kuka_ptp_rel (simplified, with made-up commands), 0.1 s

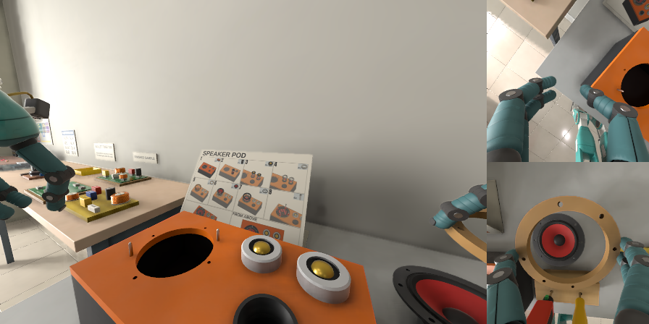R joints 63 92 -53 128 -96 75 -13, 403 -316 173, 26 2 -97, -36 -93 -11, 126, tips 0 -80 142, 12 79 143, -12 79 143. L joints 67 94 -51 133 -96 81 -19, 388 325 204, 29 7 -95, 22 -97 0, 35, tips 0 27 146, 12 -25 147, -12 -25 147. Torso joints 480. Base. Camera 201 9 294, 98 9 -15, 10 -100 0

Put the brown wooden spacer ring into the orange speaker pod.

R: PTP_REL {A1 1.97, A2 -4.43, A3 -0.27, A4 0.36, A5 -1.25, A6 3.06, A7 4.26}
L: GRIP(34.3)
